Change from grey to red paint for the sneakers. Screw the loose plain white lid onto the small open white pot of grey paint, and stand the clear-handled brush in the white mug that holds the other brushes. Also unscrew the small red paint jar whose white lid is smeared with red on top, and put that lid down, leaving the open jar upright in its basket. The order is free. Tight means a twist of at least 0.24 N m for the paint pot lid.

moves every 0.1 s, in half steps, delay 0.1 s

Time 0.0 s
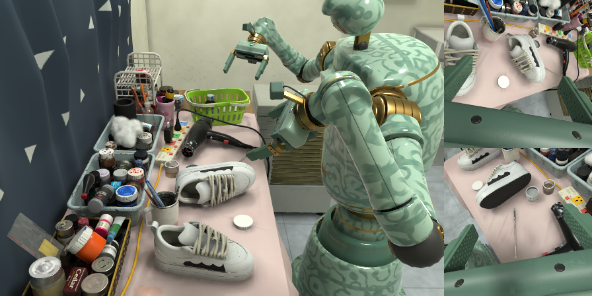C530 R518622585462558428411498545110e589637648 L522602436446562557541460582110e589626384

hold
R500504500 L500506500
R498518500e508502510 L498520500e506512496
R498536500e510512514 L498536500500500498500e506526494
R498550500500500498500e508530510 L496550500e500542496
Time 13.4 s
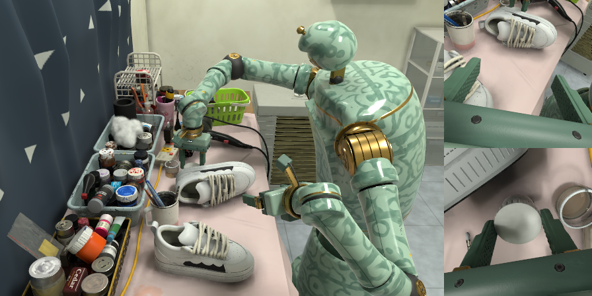C530 R479688535499600500410499543057e512619599 L527643442463547580591500542092e596670395

R502516504500608498500
R502516504498610498500
R504516504498610498500
R504516504500586498500
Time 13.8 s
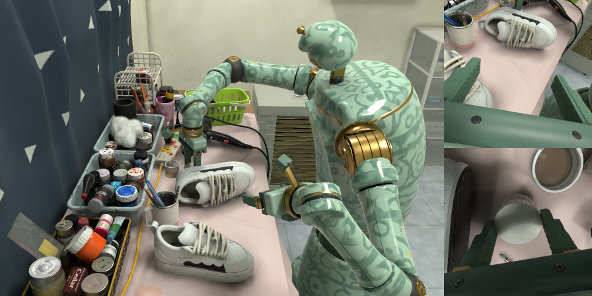C530 R479688535498600500466500594057e512622600 L527643442463547580591500542092e596670395

R504516502500544496500
hold
R504516502
hold
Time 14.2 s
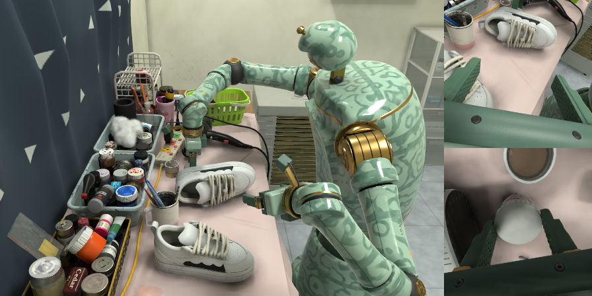C530 R479688535499600500485500599057e512623600 L527643442463547580591500542092e596670395

R504506502 L496500508502500500500
R504490502 L488502524504500502500
R504466502 L482504540508500504500
R502436500 L478506554512500506500
R502418500 L476506560514500508500e476538530
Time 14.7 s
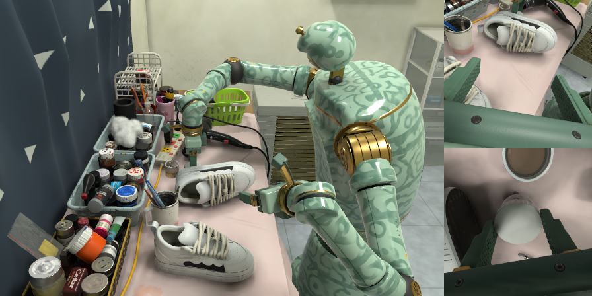C530 R479685536500600500485500599057e512621600 L525644446463544582591500541092e594672396

R502406500 L474508562516500508500
R502400500 L472508562516500508500
R502396498 L474508562516500506500
R508402490 L474508562514500506500
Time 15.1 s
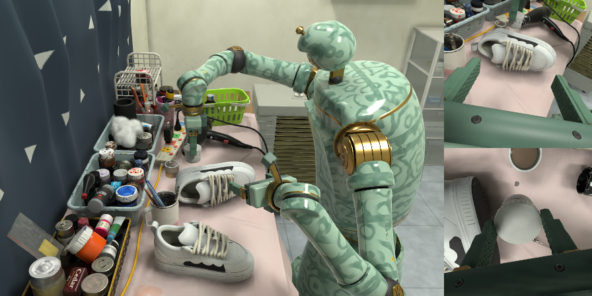C530 R479664536500600500485500599057e514607600 L518646461461532586591500541092e588681404

R518410474 L474508562514500506500
R530430452 L474508562516500508500e478536546
R542458430 L474508562516498508500e480538552
R550480418 L474508562514498506500e482534552
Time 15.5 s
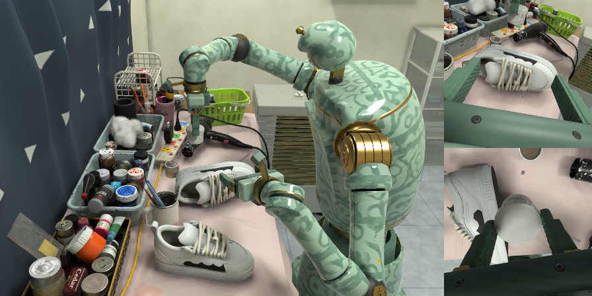C530 R484647529500600500485500599057e515598592 L512647474460520589591500541092e583688412

R552490414498500498500 L474506560514500506500
R554494414 L474506560514500508500
R552496414 L474508562516500508500
R546496422 L476508554514500506500
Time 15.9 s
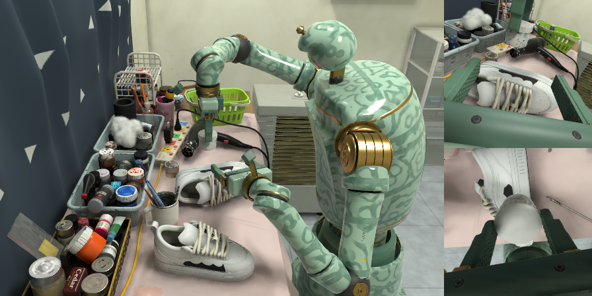C530 R495645511500600500485500599057e514597579 L506649486459509591591501541092e579694423

R538494438 L482506542510500504500
R524496462 L490504528506498502500
R510498484
L500500504
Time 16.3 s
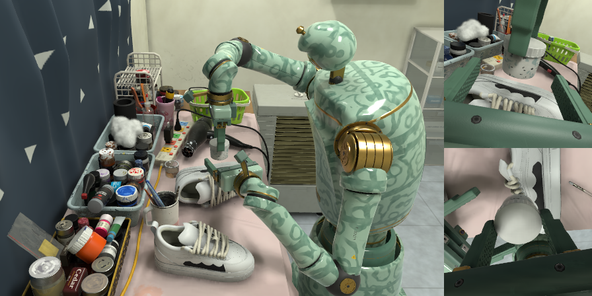C530 R501645500500600500485500599057e514597571 L503650494458502591591500542092e578696429

hold
hold
L496498512500500500488
L492498526500500500476
L490498534e480506524
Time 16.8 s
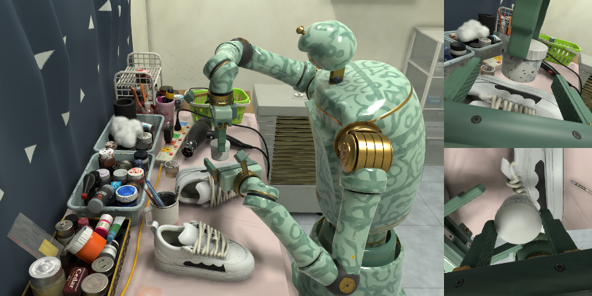C530 R501645500500600499485501599057e514597571 L503650495458502591591500542081e577696429

L492498532
L494496520
L498498506
R502498500
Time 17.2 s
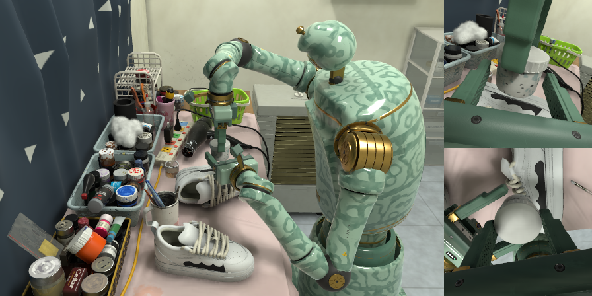C530 R501645500500600500485501599057e514597571 L500650501458502591591500542068e573697433

L502500500500500500460
L502500500500500502460
R502498500500500498500 L502498500500500502460
L500498500500500500490
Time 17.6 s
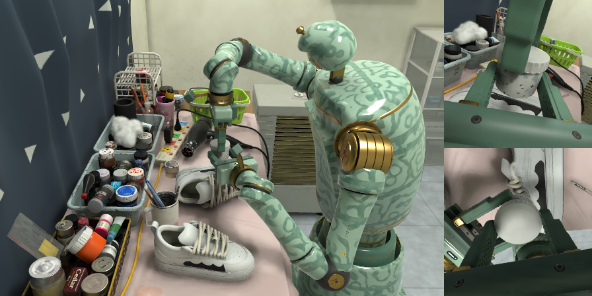C530 R501645500500600499485501599057e514597571 L501650501458502591591500542050e574697433

L500498500500500500490
L502500500500500502490
hold
hold
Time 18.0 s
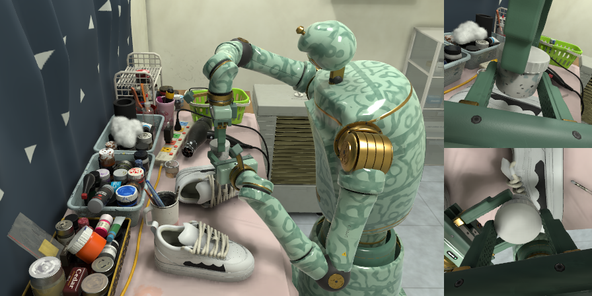C530 R501645500501600499485501599057e514597571 L501650501458502591591500542050e573697433

R502498502 L500498500
hold
hold
hold
R502500500500532498500
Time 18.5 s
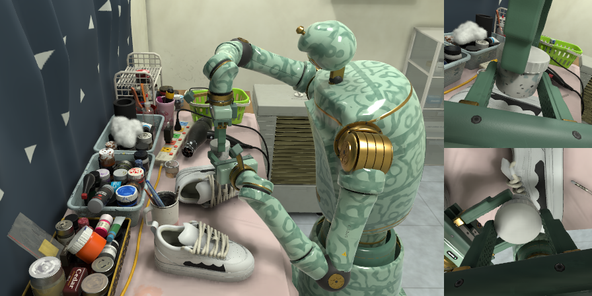C530 R501645500500600499485501599057e514597571 L501650501459502591591500542050e573697433

R502500500500566498500
R502500500502584496500
R502500502502584496500e494518498
R502500502500584498500
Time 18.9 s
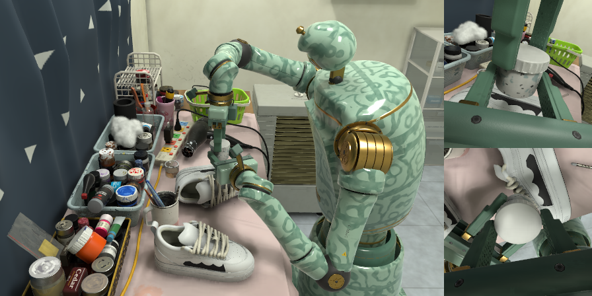C530 R501645500501600499531500595057e513599571 L501650501459502591591500541050e573697433

R502500502500582498500
R502500500500572498500
R502498500500560498500 L502498498502500500500
R500500500500548498500
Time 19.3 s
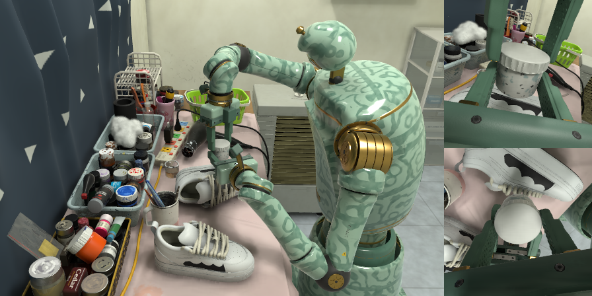C530 R501645500500600499576500565057e513601571 L501650501459502591591501541050e573697433

R500500500500540500500
R500498500500530500500
R500498500500520500500
R500498500500516500500
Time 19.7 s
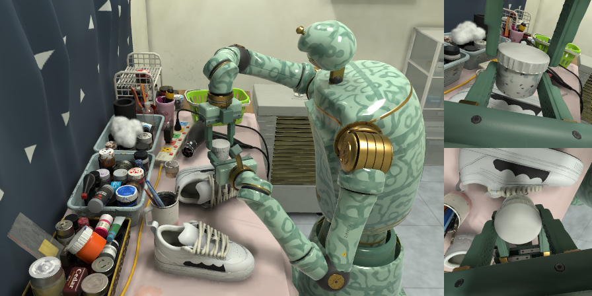C530 R501645500501600499589500545057e512602571 L501650501460502592592500540050e573697433

R502498500500498500500 L502498500500500500500
hold
hold
hold
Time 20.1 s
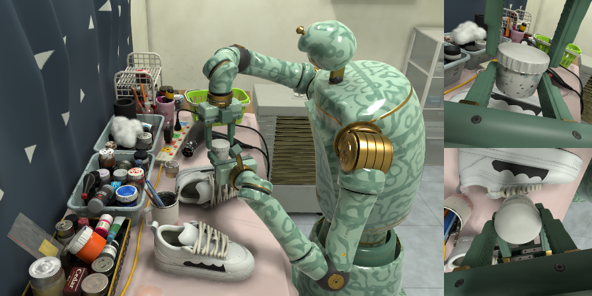C530 R501645500501600499590500544057e512602571 L501650501459502591591500541050e573697433

hold
L502500500500502500530
hold
L500500500
hold
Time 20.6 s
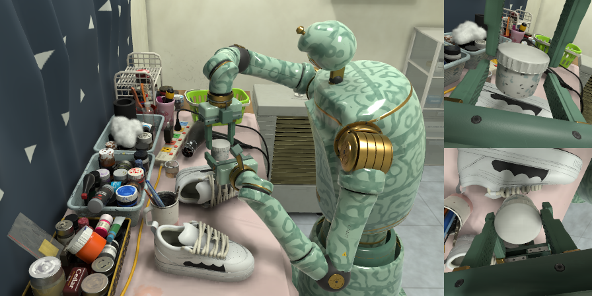C530 R501645500501600499589500545057e512602571 L501650501459502591591500541080e573697433

R498498504 L504498496500500500506
R488500522500496500500 L514496472
R474500546500494500500 L526496444500500502506
R460500568500490502500 L530496430
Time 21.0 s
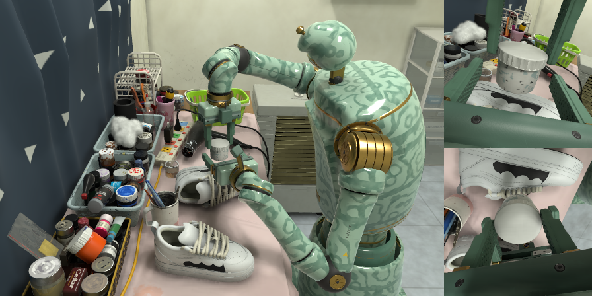C530 R500645501501600499589500546057e512602572 L502649499459502591591500541086e574697431

R450502584500488502500 L528494434
R446502590500488500500 L518496460
R446504592502488500500 L508498486
R448510590502488502500
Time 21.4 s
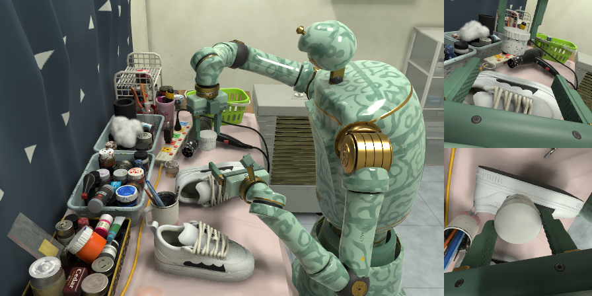C530 R490646517501600499585500553057e512602586 L507649486459502591591501541092e583695424

R452520584502488502500
R464550560502490502500
R478580534
R492600514
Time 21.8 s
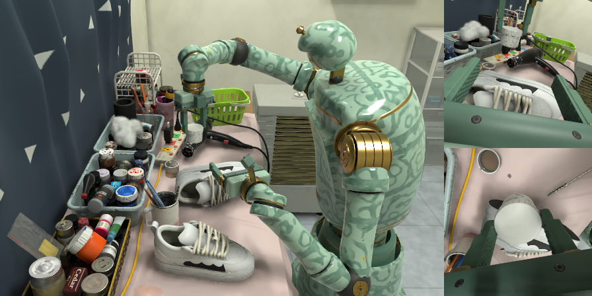C530 R480654534500600500580500560057e513608599 L507649486459502591591501541092e583695424

R498602504
R502600500
R502592500
R500580500
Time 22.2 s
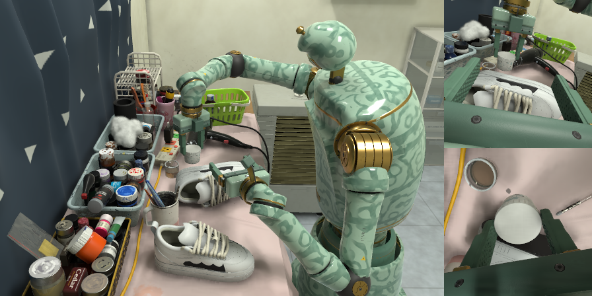C530 R479675535500600500580500561057e512620600 L507649486459502591591501541092e583695424

R500564500
R502542500
R502524500
R500510500
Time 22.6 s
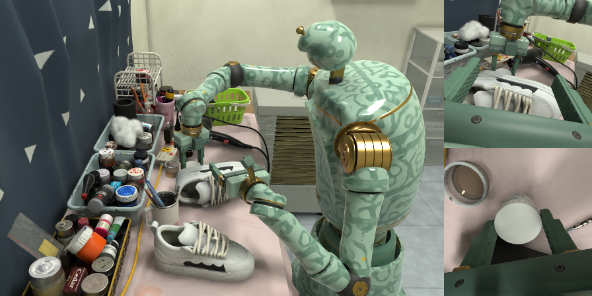C530 R479687535500600500580500561057e512626600 L507649486459502591591501541092e583695424

R500502500500500500512
hold
hold
hold
hold
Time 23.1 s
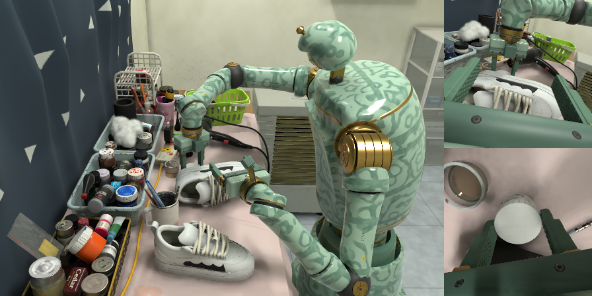C530 R479688535500600500580500561057e512626600 L507649486459502591591501541092e583695424

hold
hold
hold
hold
hold
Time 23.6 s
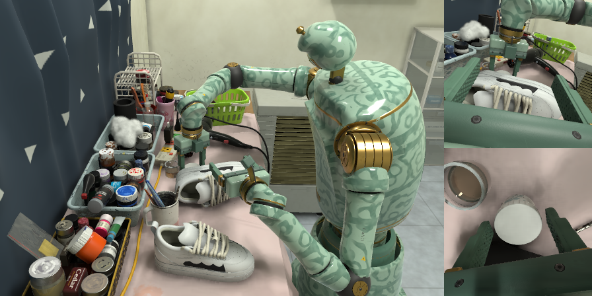C530 R479688535500600500579500561069e512627600 L507649486459502591591501541092e583695424

hold
hold
R502498500
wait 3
R502474500
R502446500500496500500
R502420500500484500500
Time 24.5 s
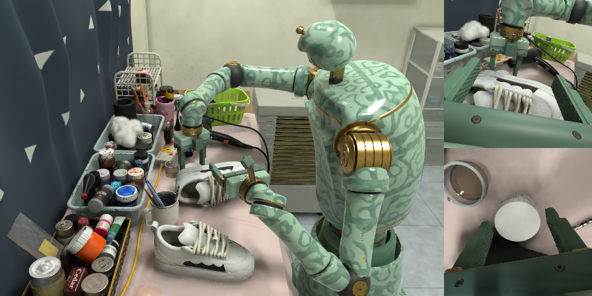C530 R479685535500600500579500561069e512626600 L507649486459502591591501541092e583695424

R500408498500470500500
R494400494498458504500
R484404486496446508497
R462424474492434514500
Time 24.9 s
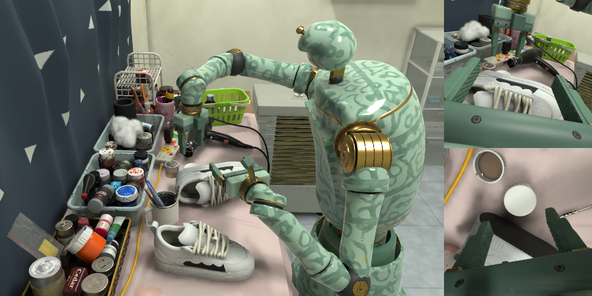C530 R477663534498600498558503581065e513611599 L507649486459502591591501541092e583695424

R440446460488424522500
R424470450486420530500
R418484444486420536497
R414494442490422540500
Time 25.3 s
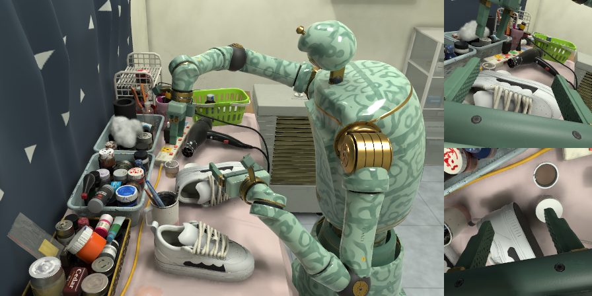C530 R463656524484598484504516599063e512609593 L507649486459502591591501541092e583695424

R414498442494422544500
R418512446500422544500
R424526450504426542500
R440534462508440536500
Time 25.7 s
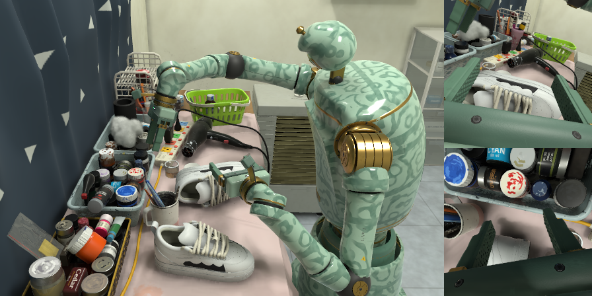C530 R446658513471591470447510584063e510614584 L507649486459502591591501541092e583695424

R460532474508456526500
R480520486504476514500
hold
hold
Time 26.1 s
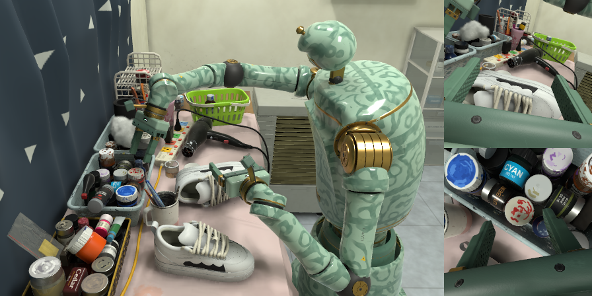C530 R441662509467588467429500571063e509618579 L507649486459502591591501541092e583695424

hold
R494510496
R488520490
R486530486
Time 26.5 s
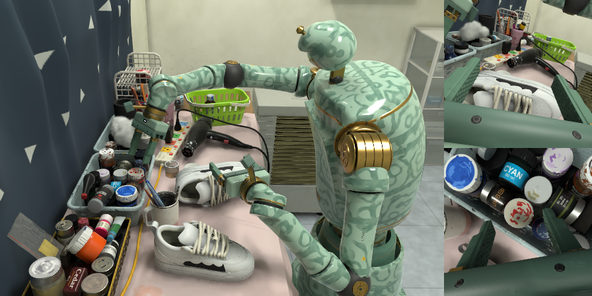C530 R440664508467588467430501571063e509618579 L507649486459502591591501541092e583695424

R490534488500500502500
R494534494
R498530498
R500524500
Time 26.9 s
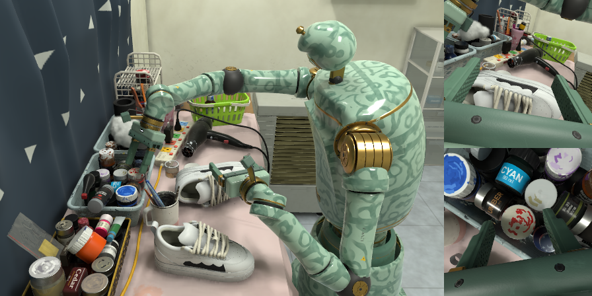C530 R438672506467588467430500571063e509623575 L507649486459502591591501541092e583695424

R502516500
R502508500
hold
hold
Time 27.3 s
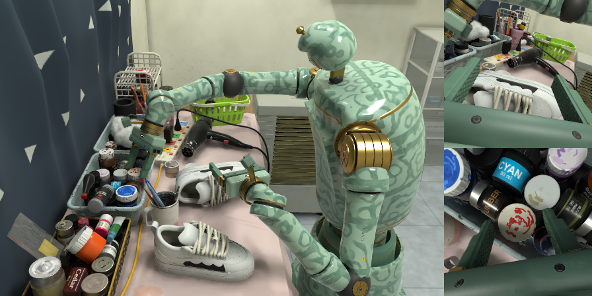C530 R438674506466588467430500571063e509625575 L507649486459502591591501541092e583695424

R500498500500502500460
R500498500500502500460
R502498500500500500460
hold
hold
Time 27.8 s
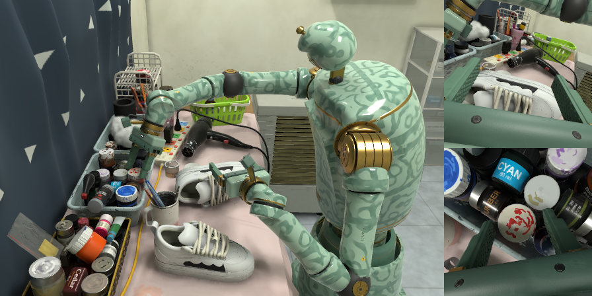C530 R438674506466588467430500571063e509625575 L507649486459502591591501541092e583695424

hold
R500500500500500500460
R500500500500500500490
R500500500500500500490
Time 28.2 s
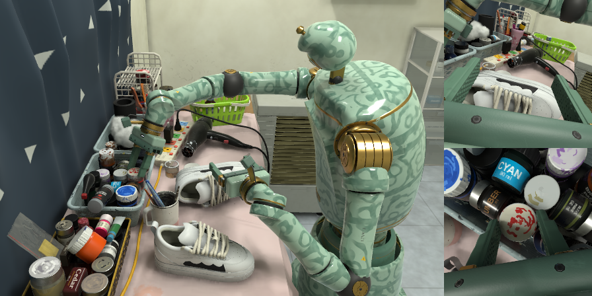C530 R438674506466588467430500571047e509625575 L507649486459502591591501541092e583695424

R502500500500500500490
hold
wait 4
R500480500 L500500502
R502458500 L498500506
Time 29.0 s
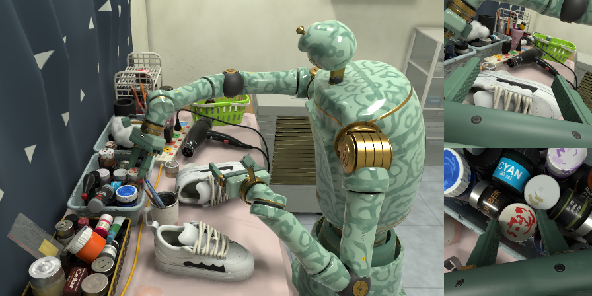C530 R438674506466588467430500571047e509624575 L507649486459502591591501541092e583695424

R502434500 L498500508e494504512
R502420500 L498500508
R502406500 L498500508500498500500
R510400498500508500500 L498500508
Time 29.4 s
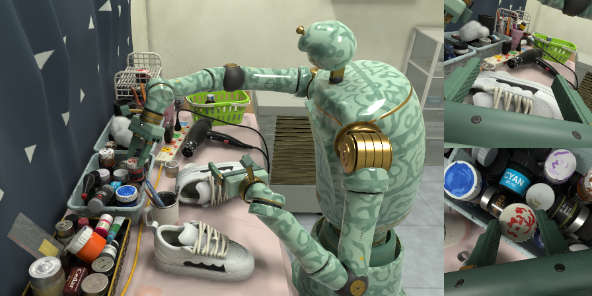C530 R438660506466588467430500571047e510615574 L506649488459502591591501541092e582695426

R534408494500530500500 L500500508
R562428492502554498500 L498500508
R582456490502572498500 L498500508
R594480488500582498500e512454490 L498500508
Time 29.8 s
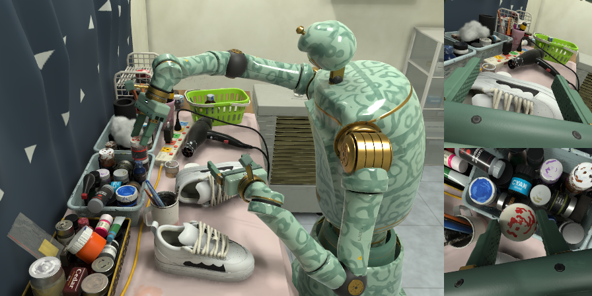C530 R446643505459588477452500588047e512602576 L505649489459501591591501541092e581696427

R596494488500588498500 L498500508
R598496488500588496500 L498500508
R598496488502588496500 L498500508
R600498488502588496500 L498500508
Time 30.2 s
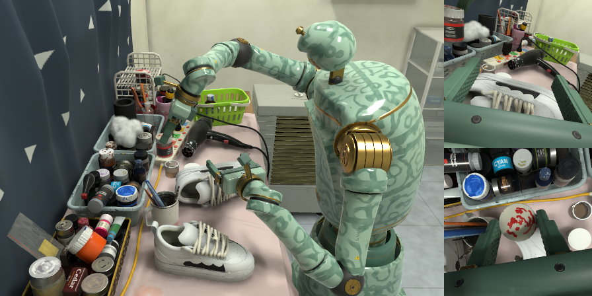C530 R466641503454588505512501599047e516594567 L505650491459501591591501541092e580696427

R598498490502590498500 L498500506
R598498490502590498500 L498500506
R598498488502588498500 L498500508
R594496488500586498500 L498500508500498498500
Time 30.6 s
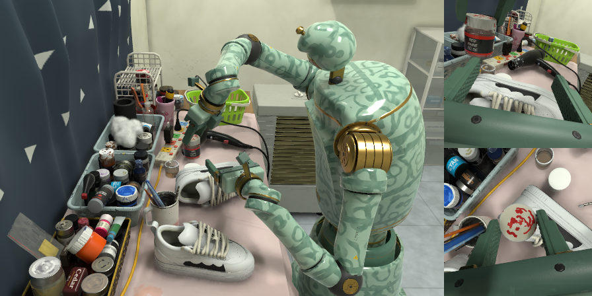C530 R483641502464588529563500578047e521590556 L504650492459502591591501541092e579696428

R578498490500572498500 L498502508
R558498494500552498500 L498500508
R532500498502528498500 L498500506
hold
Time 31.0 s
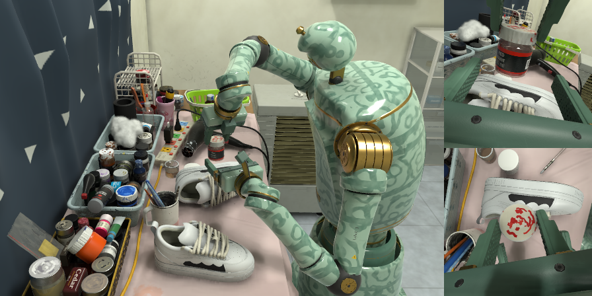C530 R500640500484588544594500535047e525589546 L503650494458502591591500542092e578697429

R504500500500502500500
R502498500
hold
hold
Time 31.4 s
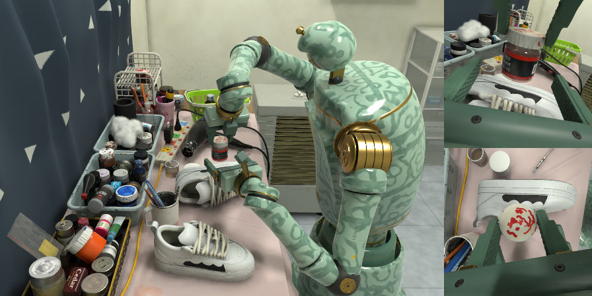C530 R501640500485588544594500533047e525589546 L503650494458502591591500542092e578697429

hold
L496500516500500500488
L488500534500500500476
L484500542
L486500538500502500500
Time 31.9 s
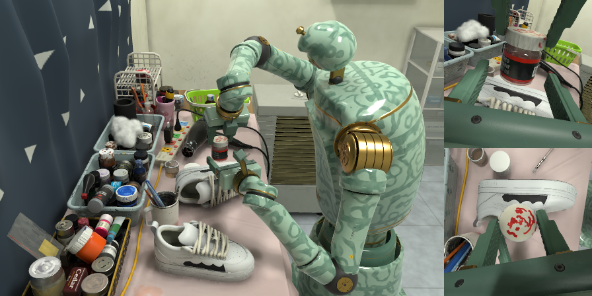C530 R501640500485588544594500533047e525589546 L501650499458502591591500542068e575697432

L492498524
hold
hold
hold
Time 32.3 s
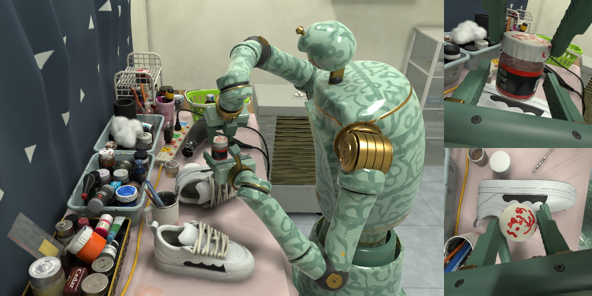C530 R501640500485588544594500533047e525589546 L500650503459502591591500541068e573697433

L502500500500500500460
L502500500500500500460
L502498500500500500460
L502498500500500500490
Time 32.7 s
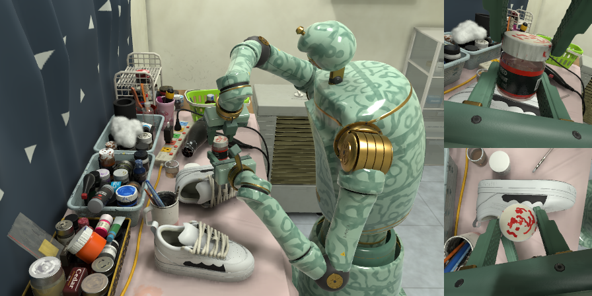C530 R501640500485588544594499533047e525589546 L500651503459502591591500541046e573697433

L502498500500500500490
L502498500500500500490
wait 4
R500500500500480500500
R500498500498456502500
R500498500498434502500
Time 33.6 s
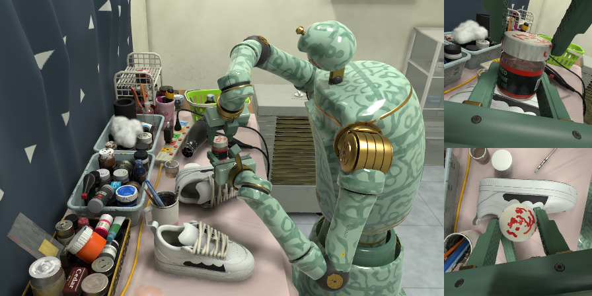C530 R501640500479589541589500546047e525588548 L500651503458502590591500543046e573697433

R500498500500420502500e480498550
R500498500500414500500
R500498500500414500500
R500498500500416500500 L502500502
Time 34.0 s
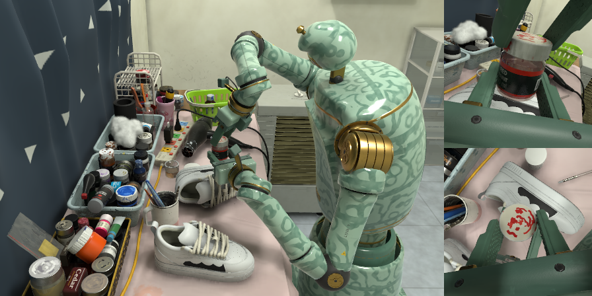C530 R500640499459589522548501588047e521588560 L500650503459502591591499541046e573697433

R500498500500416500500
R500498500500416502500
R500498500500416502500
R500498500502414502500
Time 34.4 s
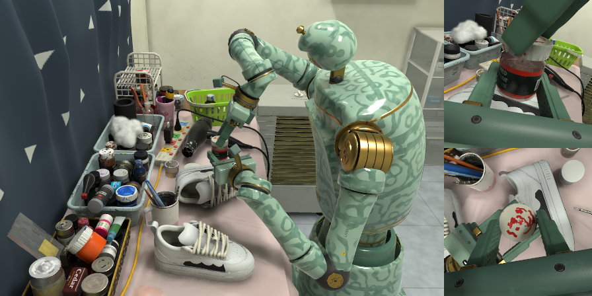C530 R501640499454589494489501599047e517591575 L500651503459502591591499541046e573697433

R500498500502416502500
R500496502500416502500
R500496502500416502500
R500496502500416502500
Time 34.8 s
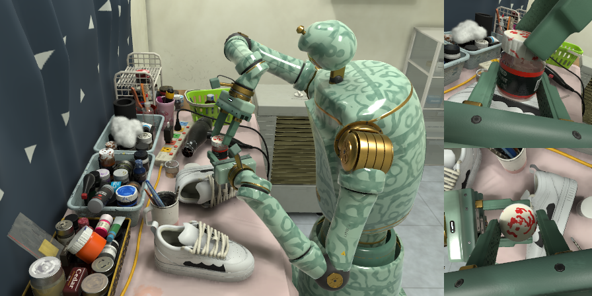C530 R501640499466588468433501575047e514598589 L500650503459502591591499541046e573697433

R500496502500416502500
R500496502500416502500
R498496502500416502500
R498496502500416504500
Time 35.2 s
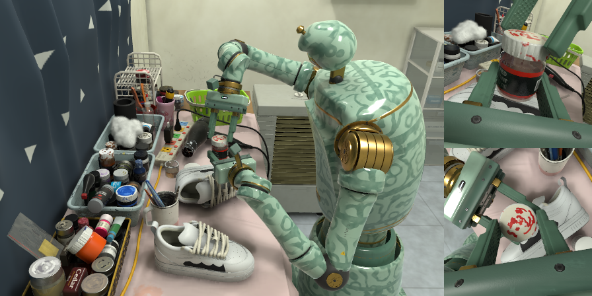C530 R501640499488588455405502530047e513604595 L500650503458502591591500542046e573697433

R498496504500416504500
R498496504500418504500
R498496502500418504500
R498496502500416504500
